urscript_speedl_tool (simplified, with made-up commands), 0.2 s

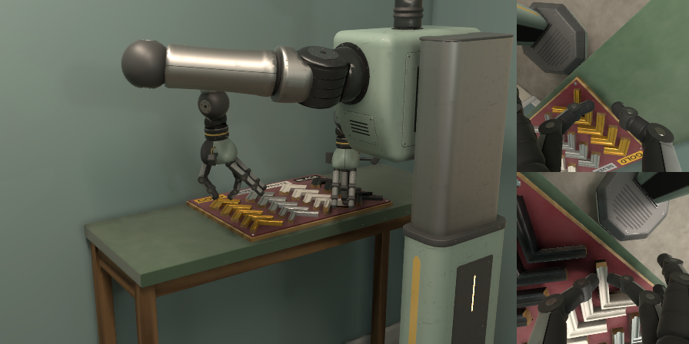R 242 592 1772, -1 99 -11, -20 -11 -97, 8, tips 0 -13 144, 23 78 145, 0 12 146, -23 78 145. L -95 508 1567, 7 100 4, -98 6 20, 22, tips 0 21 145, 23 -103 129, 0 -19 147, -23 -100 131. Base. Camera 636, 0 28 96, 100 1 0

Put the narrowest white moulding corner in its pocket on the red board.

right: speedl(in_tool([0.004, -0.003, 0.028, 0.00, 0.00, 0.04]), a=5)
right: rq_move(255)
right: set_thumb([0.000, 0.000, 0.000])
right: set_index([0.000, 0.000, 0.000])
right: set_middle([0.000, 0.000, 0.000])
right: set_ring([0.000, 0.000, 0.000])
left: speedl(in_tool([0.000, 0.000, 0.000, 0.00, 0.00, 0.00]), a=5)
left: rq_move(212)
left: set_thumb([0.000, 0.000, 0.000])
left: set_index([0.000, 0.000, 0.000])
left: set_middle([0.000, 0.000, 0.000])
left: set_ring([0.000, 0.000, 0.000])
set_base([0.000, 0.000, 0.00])
